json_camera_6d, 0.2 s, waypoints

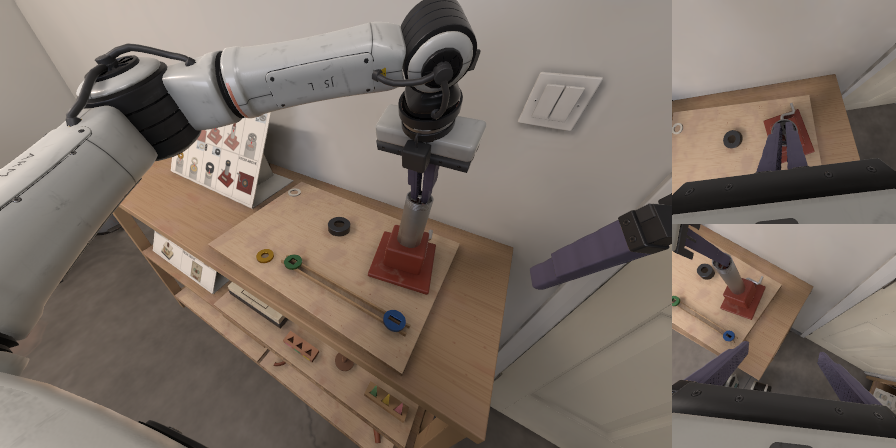R 292 65 263, 7 45 89, 98 12 -14, 128. L 157 -58 464, 25 42 87, 84 36 -41, 9. Base. Head 21 41. Camera 462, 0 -76 -65
{"right": {"position": [0.292, 0.065, 0.263], "rotation": [0.169, -0.886, 0.432, 0.983, 0.120, -0.139], "gripper": 0.128}, "left": {"position": [0.157, -0.058, 0.464], "rotation": [0.489, -0.831, 0.265, 0.836, 0.360, -0.413], "gripper": 0.009}, "base": [0.000, 0.000, 0.000], "head": [0.360, 0.713]}

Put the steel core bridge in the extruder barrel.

{"right": {"position": [0.292, 0.065, 0.263], "rotation": [0.170, -0.886, 0.432, 0.983, 0.120, -0.139], "gripper": 0.128}, "left": {"position": [0.157, -0.057, 0.465], "rotation": [0.489, -0.831, 0.265, 0.836, 0.360, -0.414], "gripper": 0.024}, "base": [0.000, 0.000, 0.000], "head": [0.361, 0.713]}
